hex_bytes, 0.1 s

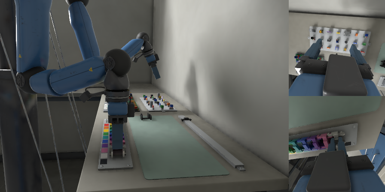R -71 238 583, 0 100 -1, 15 -1 -99, 12. L 75 96 1311, 38 91 18, 7 16 -98, 94. Base. Camera 278, 0 17 99, 100 -2 0

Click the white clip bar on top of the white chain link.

800800800800800800C43800800800800800800000800800800
